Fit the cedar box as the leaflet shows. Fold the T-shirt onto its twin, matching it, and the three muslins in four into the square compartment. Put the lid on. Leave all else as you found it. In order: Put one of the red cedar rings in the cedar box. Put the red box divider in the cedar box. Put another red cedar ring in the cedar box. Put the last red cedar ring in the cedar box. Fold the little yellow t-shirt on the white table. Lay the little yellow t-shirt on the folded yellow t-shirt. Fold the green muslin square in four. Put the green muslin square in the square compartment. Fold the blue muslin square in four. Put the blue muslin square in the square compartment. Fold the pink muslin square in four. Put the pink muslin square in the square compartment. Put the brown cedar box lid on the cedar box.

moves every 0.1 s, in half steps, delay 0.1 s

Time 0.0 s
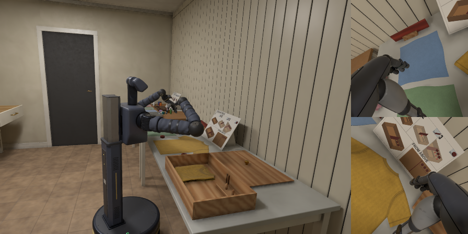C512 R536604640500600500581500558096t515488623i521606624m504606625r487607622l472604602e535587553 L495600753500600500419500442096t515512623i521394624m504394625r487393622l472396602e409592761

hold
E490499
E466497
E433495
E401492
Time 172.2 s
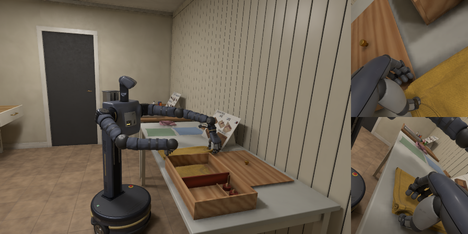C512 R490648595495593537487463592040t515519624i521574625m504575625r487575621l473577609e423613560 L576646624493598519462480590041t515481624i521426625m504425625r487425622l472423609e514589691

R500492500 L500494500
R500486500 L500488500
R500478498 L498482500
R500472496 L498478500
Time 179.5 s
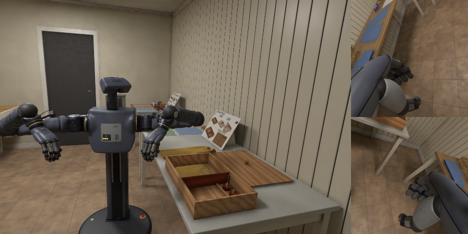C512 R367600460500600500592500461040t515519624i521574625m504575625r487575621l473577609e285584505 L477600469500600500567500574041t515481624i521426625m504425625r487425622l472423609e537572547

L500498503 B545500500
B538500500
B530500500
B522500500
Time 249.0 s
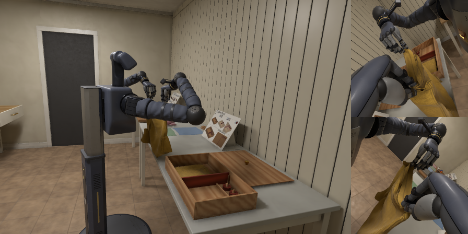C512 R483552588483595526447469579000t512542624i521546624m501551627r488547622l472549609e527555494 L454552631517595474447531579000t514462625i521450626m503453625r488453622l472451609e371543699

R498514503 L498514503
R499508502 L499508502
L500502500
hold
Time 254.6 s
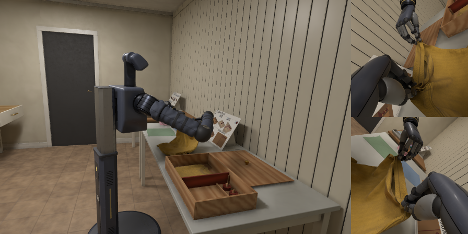C512 R548609632501592539470463588000t512543624i521546624m501551627r488547622l472549609e539582516 L519609675537592486430538561000t514462625i521450626m503453625r488453622l472451609e409566709

R498500499
hold
R500500500
hold
hold
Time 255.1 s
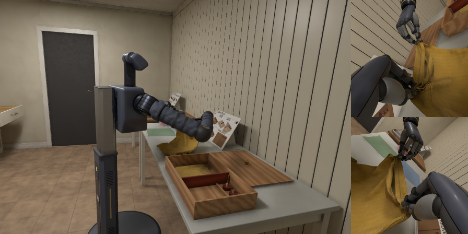C512 R548609632501592539470463588000t512543624i521546624m501551627r488547622l472549609e539582516 L519609675537592486430538561000t514462625i521450626m503453625r488453622l472451609e408566709

hold
R493488496 L492490497499502502500
R484476492499496502500 L484478492
R474464485499494502500 L474464485499504502500
R464456481498494503500 L464454481499508504500
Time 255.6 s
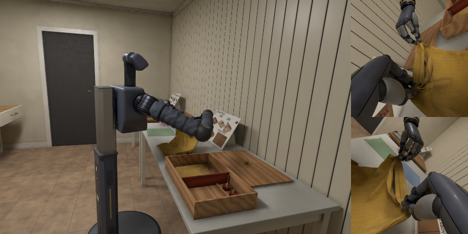C512 R544605630499592539468463587000t512543624i521546624m501551627r488547622l472549609e540581515 L516605673536592485431537562000t514462625i521450626m503453625r488453622l472451609e406564710

R463450480496494502500e507472486 L463450480498508506500
R464450481496492502500e508470488 L463452480497508505500
R464452481498492503500 L464452481498508503500
R464452481497492505500 L464450481498508503500
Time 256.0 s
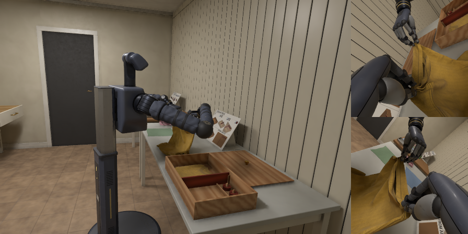C512 R536594626496593537464464586000t512543624i521546624m501551627r488547622l472549609e541575512 L507594669532593482434536566000t514462625i521450626m503453625r488453622l472451609e401559710

R463452480495492504500 L464450481499508504500e480476501
R463452480496492502500 L463452480499508504500e483474501
R461456479498492503500 L459456478497508505500
R459460475498492503500 L457462474497508505500
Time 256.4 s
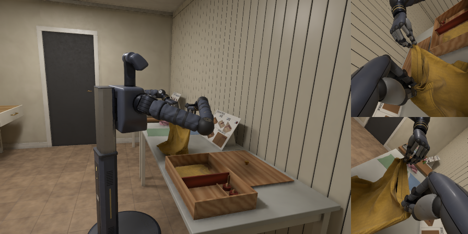C512 R528585622492594534461466585000t512543624i521546624m501551627r488547622l472549609e542571511 L500585665528594479437535569000t514462625i521450626m503453625r488453622l472451609e397555711

R454468472496492502500 L456470473499508504500
R451478470496492502500 L452476468499510504500
R450482467498490503500 L450482467499510504500
R448484466496490502500 L450484467501508503500
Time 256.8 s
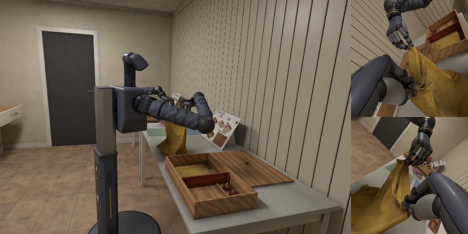C512 R517578614488594531455467583000t512543624i521546624m501551627r488547622l472549609e541568507 L488578657523594477441533573000t514462625i521450626m503453625r488453622l472451609e390553710

R448486466496492502500e495484482 L448486466499508504500
R450484467496492502500e496484481 L448486466499510504500
R448484466496490502500e497486483 L449484464499510502500
R452486468497490501500 L453486466498508503500
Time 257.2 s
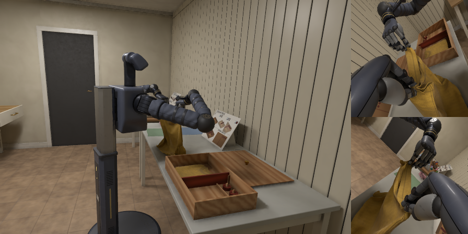C512 R505575607485595527450469581000t512543624i521546624m501551627r488547622l472549609e540565503 L477575649520595475445532577000t514462625i521450626m503453625r488453622l472451609e383551708

R462490475499492502500 L462490475499506504500
R473494482 L473492482501506503500
R487496491499498502500 L488496492
hold
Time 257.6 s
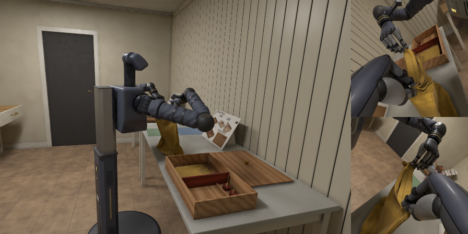C512 R499573602483595526448469579000t512543624i521546624m501551627r488547622l472549609e540564501 L470573645517595475447531579000t514462625i521450626m503453625r488453622l472451609e381551708

L500500500
hold
hold
B497500500
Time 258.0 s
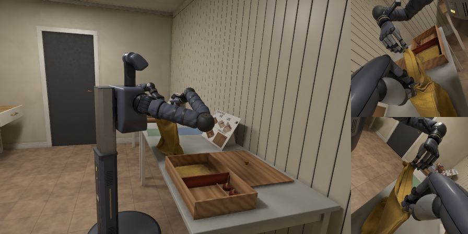C512 R499573602483595526448469579000t512543624i521546624m501551627r488547622l472549609e540564501 L470573645517595474447531579000t514462625i521450626m503453625r488453622l472451609e380550708

B487500500
L498500499 B473500500
B460500500
B450500500
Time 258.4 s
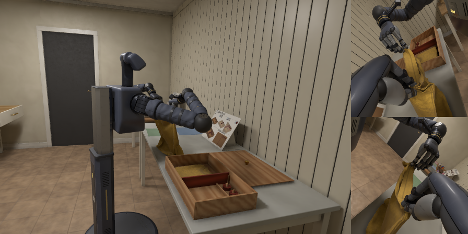C512 R493573599482595526448469579000t512543624i521546624m501551627r488547622l472549609e535564498 L465573642516595474447531579000t514462625i521450626m503453625r488453622l472451609e376551704

B444500500
B443500501
B446500501
B454500500
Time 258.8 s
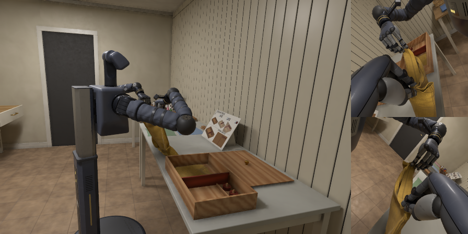C512 R471573584483595526447469579000t512543624i521546624m501551627r488547622l472549609e515564485 L443573627517595474447531579000t514462625i521450626m503453625r488453622l472451609e356551691

B466500500
B480500500
hold
hold
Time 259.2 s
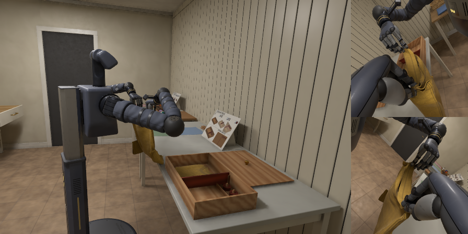C512 R460572577483595526447469579000t512543624i521546624m501551627r488547622l472549609e502564476 L431573619518595475447531579000t514462625i521450626m503453625r488453622l472451609e342551682

hold
hold
hold
hold
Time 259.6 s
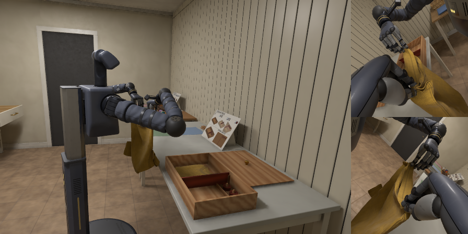C512 R461573578483595526447469579000t512543624i521546624m501551627r488547622l472549609e502564476 L433573620517595474447531579000t514462625i521450626m503453625r488453622l472451609e343551683

hold
hold
hold
hold
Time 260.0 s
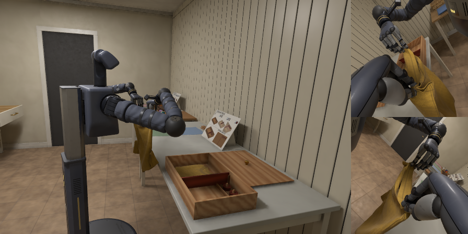C512 R461573578483595526447469579000t512543624i521546624m501551627r488547622l472549609e502564476 L433573620517595474447531579000t514462625i521450626m503453625r488453622l472451609e343551683

hold
hold
hold
hold
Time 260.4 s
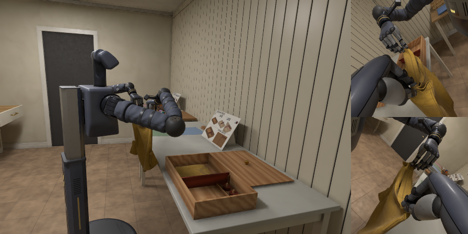C512 R461573577483595526447469579000t512543624i521546624m501551627r488547622l472549609e502564476 L433573620517595474447531579000t514462625i521450626m503453625r488453622l472451609e343551683

hold
hold
R502510501 L502510501
R507522504 L507522504
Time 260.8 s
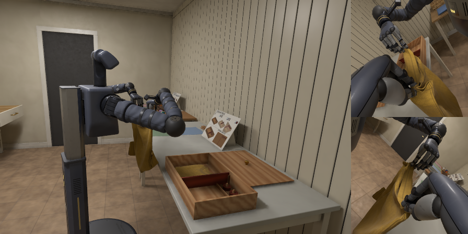C512 R461573577483595526447469579000t512543624i521546624m501551627r488547622l472549609e502564476 L433573620517595474447531579000t514462625i521450626m503453625r488453622l472451609e343551683

R510532507 L510532507
R513540509 L513540509
R513546509 L513544509
R513546509 L513546509
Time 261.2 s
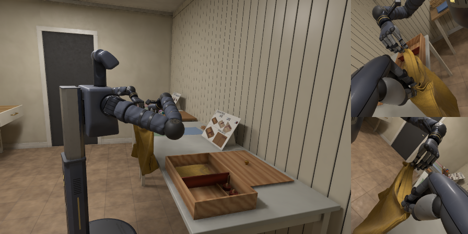C512 R464581579483595526447469579000t512543624i521546624m501551627r488547622l472549609e501567475 L435581622517595474447531579000t514462625i521450626m503453625r488453622l472451609e343553683

R513546509 L513544509
R513544509 L513542509
R510534507 L510534507
R507522504 L507524504
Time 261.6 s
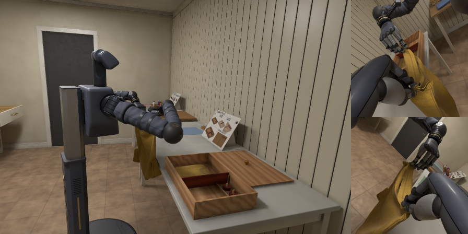C512 R467592581483595526447469579000t512543624i521546624m501551627r488547622l472549609e500572475 L438592624517595474447531579000t514462625i521450626m503453625r488453622l472451609e345556683

R503510502
L500502500
hold
hold
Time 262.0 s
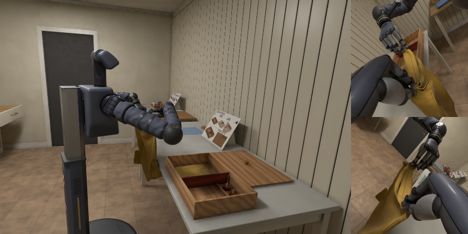C512 R467593582483595526447469579000t512543624i521546624m501551627r488547622l472549609e500573475 L439593624517595474447531579000t514462625i521450626m503453625r488453622l472451609e346557683

B501500500
B508500500
B521500500
B536500500
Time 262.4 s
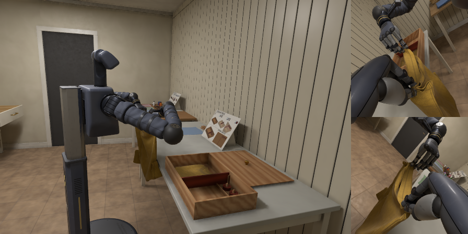C512 R469592583483595526447469579000t512543624i521546624m501551627r488547622l472549609e503573477 L441592626518595475447531579000t514462625i521450626m503453625r488453622l472451609e349557685

B547500500
B554500500
B557500500
B555500500
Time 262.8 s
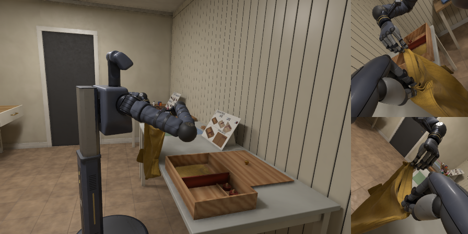C512 R490593597483595526447469579000t512543624i521546624m501551627r488547622l472549609e522573490 L461593639517595474447531579000t514462625i521450626m503453625r488453622l472451609e368557698

B549500500
B539500500
B526500500
B511500500
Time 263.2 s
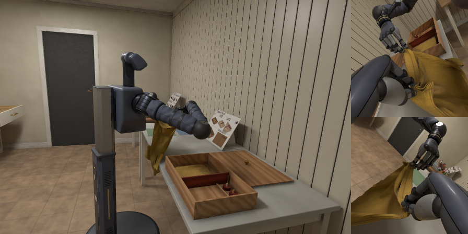C512 R505593607482595526448469579000t512543624i521546624m501551627r488547622l472549609e537573500 L477593650517595474447531579000t514462625i521450626m503453625r488453622l472451609e383557708

hold
hold
hold
hold
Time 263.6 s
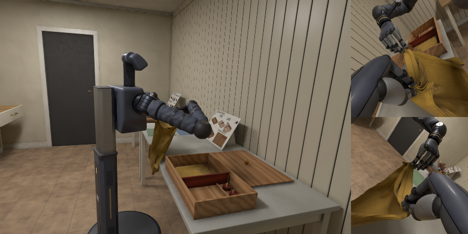C512 R504593606483595526447469579000t512543624i521546624m501551627r488547622l472549609e537573500 L475593649517595475447531579000t514462625i521450626m503453625r488453622l472451609e383557708

hold
hold
hold
hold
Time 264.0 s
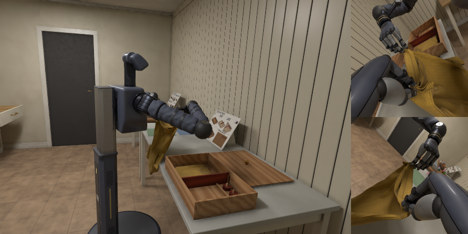C512 R505593607483595526447469579000t512543624i521546624m501551627r488547622l472549609e537573500 L476593649517595474447531579000t514462625i521450626m503453625r488453622l472451609e383557708

hold
R508508506500502500500 L508508506500498500500
R517518511501504498500 L517518511501496498500
R523528516504504498500 L523528516502496497500
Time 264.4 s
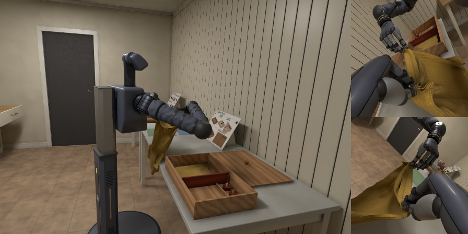C512 R506595608484595527449469580000t512543624i521546624m501551627r488547622l472549609e537574500 L478595650518595475446531578000t514462625i521450626m503453625r488453622l472451609e384557708

R530534520504506498500 L530534520501494496500
R533536522502508497500 L533536522501492496500
R533536522502506497500 L534536525501492496500
R533536522504506498500 L533536522501494496500
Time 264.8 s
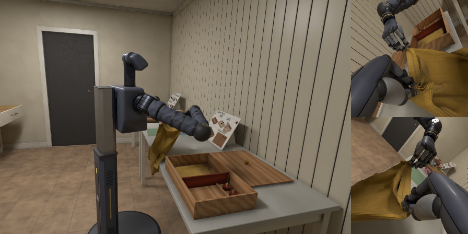C512 R513603613487595529452468581000t512543624i521546624m501551627r488547622l472549609e537577502 L485603655522595476443532576000t514462625i521450626m503453625r488453622l472451609e387561709

R533536522504508498500 L533536522502494497500
R534536520504508498500 L533536522502492497500
R534536520502508497500 L533536522502492497500
R533536522502508497500 L533536522502492494500
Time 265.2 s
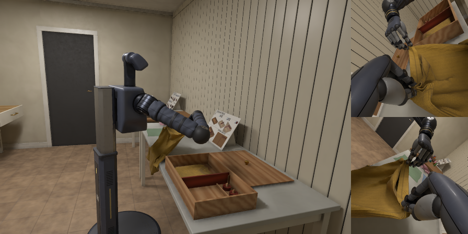C512 R520610617489594532456467583000t512543624i521546624m501551627r488547622l472549609e536581504 L492610660525594478440533573000t514462625i521450626m503453625r488453622l472451609e391564709

R532534524504506498500 L533534522502492494500
R533532522504506498500 L533530522502492497500e522512500
R533528522502508497500 L533528522502492497500e522510500
R534526520502508497500 L535526523501492496500e523514498
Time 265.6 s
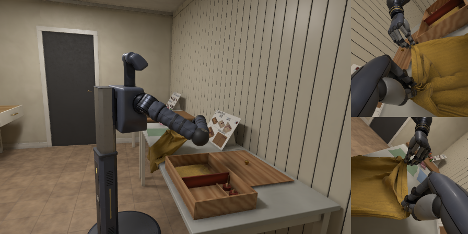C512 R528617622493594535459465585000t512543624i521546624m501551627r488547622l472549609e536585507 L499617665529594481437534570000t514462625i521450626m503453625r488453622l472451609e395568709

R535524523502508497500 L532524524501492496500e523512498
R535520523502508497500 L533520522502492497500
R533520522502508497500 L533520522502492497500
R533520522502508497500 L533520522502492497500
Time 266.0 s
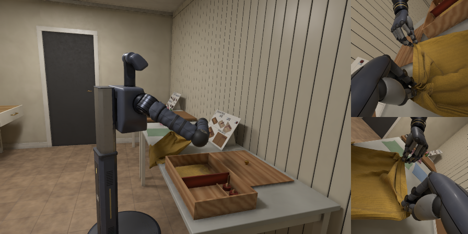C512 R536623627497593536463465586000t512543624i521546624m501551627r488547622l472549609e536588512 L507623670533593483434535567000t514462625i521450626m503453625r488453622l472451609e400570708

R533520522504508498500e502506518 L533520522502492497500
R535520523504510498500 L533520522502492497500
R535520523502508497500 L535520523502492497500
R533520522502508497500 L535520523502492497500
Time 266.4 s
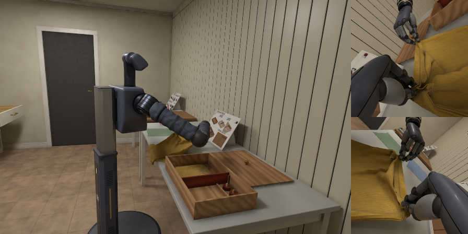C512 R543627633501592538469464588000t512543624i521546624m501551627r488547622l472549609e536590516 L515627675536592487431536563000t514462625i521450626m503453625r488453622l472451609e406574707

R533520522502508497500 L533520522501492496500
R533522522502508497500 L533520522501492496500
R533520522502508497500 L533520522502492497500
R533518522502508497500 L533518522502494497500
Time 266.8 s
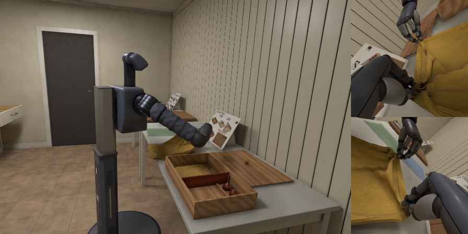C512 R552632638505592540473463589000t512543624i521546624m501551627r488547622l472549609e535593523 L524632681539591490428537559000t514462625i521450626m503453625r488453622l472451609e412579705

R533516522504508498500 L533518522501494498500e527510492
R533514522504506498500 L533516522499492497500e527510492
R533514522504506498500 L533512522501492496500
R532514521504508498500 L532514521501494496500
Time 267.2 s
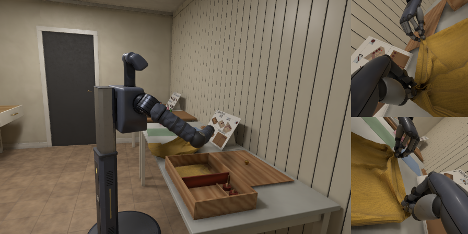C512 R560636643508590542477461589000t512543624i521546624m501551627r488547622l472549609e535595529 L531636686542591492426539555000t514462625i521450626m503453625r488453622l472451609e418582703

R532514521503508499500 L533512522501494496500
R533512522503506499500 L532514521499494497500
R533512522504506498500 L533514522499494497500
R532514521504506498500 L533514522502492497500
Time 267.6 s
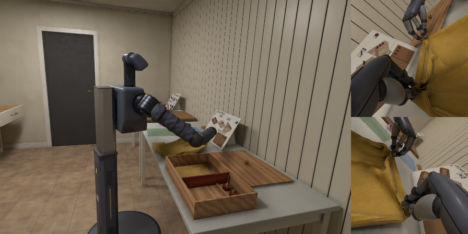C512 R566638648511590543481459589000t512543624i521546624m501551627r488547622l472549609e534597535 L538639690544590493425541552000t514462625i521450626m503453625r488453622l472451609e423586700

R532512521501506498500 L532512521502492497500
R525510517501506498500 L523508516
R517506511 L515506510499498497500
L508504506
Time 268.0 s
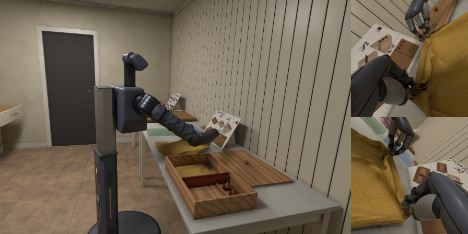C512 R573641652513589544484458589000t512543624i521546624m501551627r488547622l472549609e532598543 L544641695546589495424542549000t514462625i521450626m503453625r488453622l472451609e430589696

R502498501 L503502502500498500500
L500498500
hold
hold
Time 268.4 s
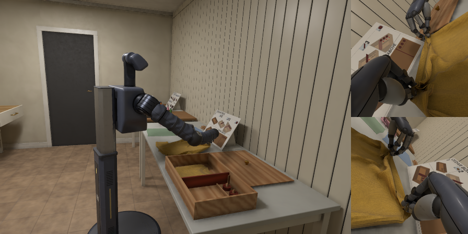C512 R573641652513589544484458589000t512543624i521546624m501551627r488547622l472549609e533598543 L545641695546589496423542548000t514462625i521450626m503453625r488453622l472451609e431589696

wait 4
R501500506 L502502501
R501502510 L504504505
R501502517 L507504507
R500500522 L509506508
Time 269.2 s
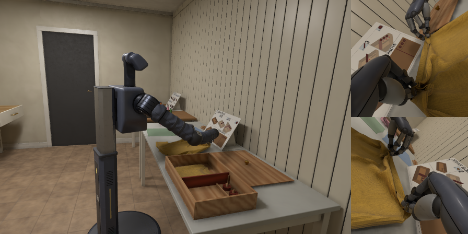C512 R573642654513589544484458589000t512543624i521546624m501551627r488547622l472549609e532598546 L545642696546589496423542548000t514462625i521450626m503453625r488453622l472451609e432590695

R500500522 L509506511
R500504522 L508508510
R500506522 L509508508
R500506522 L506510509
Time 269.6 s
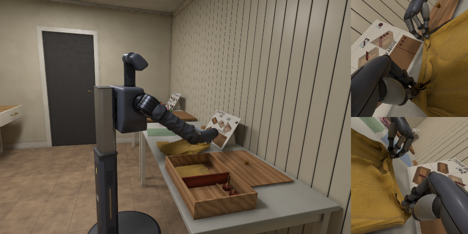C512 R573642659513589544484458589000t512543624i521546624m501551627r488547622l472549609e531598551 L547643698546589496423542548000t514462625i521450626m503453625r488453622l472451609e435591693

R499508519 L506510509
R498512518 L506512506
R499514516 L506514506
R497516515 L504514505
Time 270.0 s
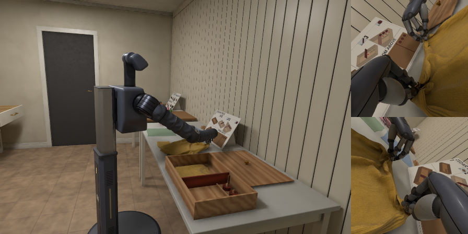C512 R573644662513589544484458589000t512543624i521546624m501551627r488547622l472549609e530598556 L549646699546589496423542548000t514462625i521450626m503453625r488453622l472451609e438591691

R497516515 L504514505
R497516515 L505512503
R498512511 L502510504
R498508506 L502508504
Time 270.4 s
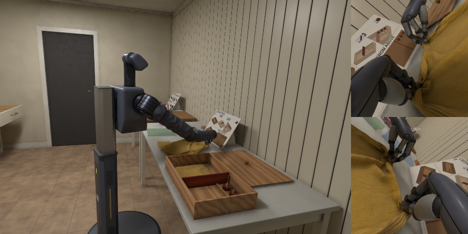C512 R573648666513589544484458589000t512543624i521546624m501551627r488547622l472549609e528598561 L550649700546589496423542548000t514462625i521450626m503453625r488453622l472451609e441592689

R498504503
hold
hold
hold
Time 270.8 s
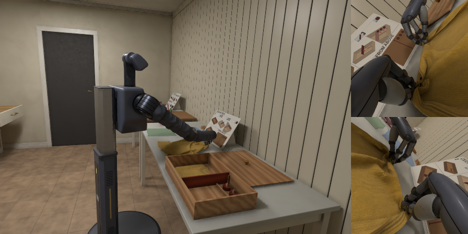C512 R572649667514589544484458589000t512543624i521546624m501551627r488547622l472549609e527598563 L550650701546589496423542548000t514462625i521450626m503453625r488453622l472451609e442593688

Rt507535481
Rt506523488i498490495m503493495r499507501l499506501 Lt505472487i499514494m501502497r499494501l498494501
Rt504499498i501510501m502509499r499517501l498515502 Lt502497497i500493500m501489499r499484501l498483502
Rt503477501i502526501m502523500r499526501l500526500 Lt501518500i500478500m500475501r499475500l499476501
Rt503471502i501526501m502519499r500519500 Lt500524500i497476500m501472501r500474500l502477499
Rt502473501i499521499m502514498r501509499 Lt500523501i498481499m501481500r501486499
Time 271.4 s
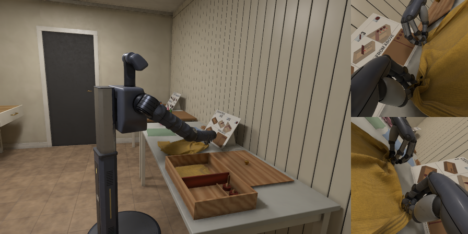C512 R572649667514589544484458589004t513539623i522557625m503561626r486563623l470564611e527598563 L550650701546589496423542548006t515463623i523442626m504442625r487438623l470435611e442593688

Rt500490500i498509500m501507499r501507499l501507499 Lt500511500r501494499
Ri499503500m500504500 Lt500507501m500499500
Rt500501500 Lt501506500i500499500
Rt500501500
